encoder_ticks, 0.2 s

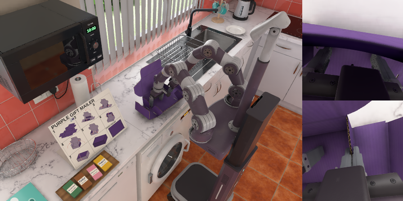R joints -15 28 25 100 -33 9 47, 503 -92 965, 34 0 -94, -1 -100 -1, 6. L joints -18 47 13 83 -3 31 17, 522 47 929, 10 -1 -100, -5 -100 0, 89. Torso joints 769. Base. Camera -305 1007 2137, 49 -54 -69, -72 -69 2
1879,2370,2328,3183,1675,2151,2583,6,1847,2584,2197,2996,2017,2402,2240,89,769,0,0,2048

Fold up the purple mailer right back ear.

1879,2371,2343,3178,1663,2147,2595,0,1849,2492,2194,3058,2008,2429,2204,82,769,0,0,2048
